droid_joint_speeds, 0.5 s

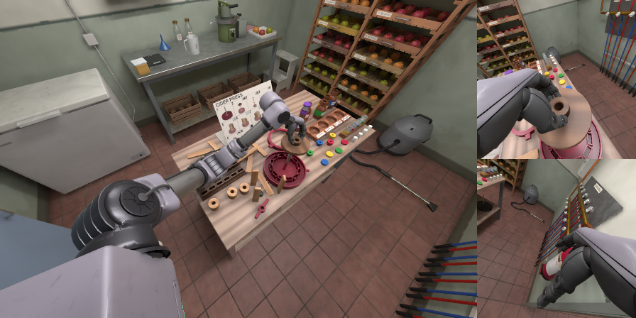R joints 32 93 125 89 -85 35, 423 -451 501, 0 0 -100, 100 0 0, 96, tips 15 -12 123, 26 105 124, 5 106 125, -16 106 122, -40 102 103. L joints 35 31 92 42 -85 23, 626 402 264, 8 -38 -92, -98 -19 0, 35, tips 16 -22 124, 23 -73 125, 5 -72 125, -12 -43 56, -28 -40 51. Torso joints 785. Base. Head 65 54. Camera 190 66 789, 24 53 -81, 91 -42 0

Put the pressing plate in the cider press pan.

[0.00, 0.00, 0.00, 0.00, 0.00, 0.00, 0.00, 0.000, 0.000, 0.000, 0.000, 0.000, 0.000, 0.000, 0.000, 0.000, 0.000, 0.000, 0.000, 0.000, 0.000, 0.000, -0.04, -0.04, -0.04, -0.07, 0.04, -0.05, 0.79, 0.000, 0.000, 0.000, 0.000, 0.000, 0.000, 0.000, 0.000, 0.000, 0.000, 0.000, 0.000, 0.000, 0.000, 0.000, 0.000, 0.000, 0.000, 0.000, 0.00, 0.00]
